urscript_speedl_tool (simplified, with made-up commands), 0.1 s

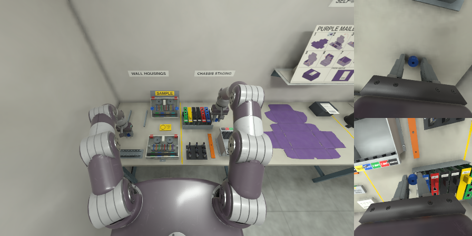R 267 685 530, 1 100 0, -100 1 0, 24. L -363 830 498, 0 100 0, -100 0 0, 42. Base. Head 0 52. Camera 846, 0 78 62, 100 0 0

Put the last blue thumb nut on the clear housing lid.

right: speedl(in_tool([0.000, 0.000, 0.000, 0.00, 0.00, 0.00]), a=5)
right: rq_move(221)
left: speedl(in_tool([0.000, -0.003, 0.001, 0.00, 0.00, 0.00]), a=5)
left: rq_move(222)
set_base([0.000, 0.000, 0.00])
set_head([0.00, 0.00])
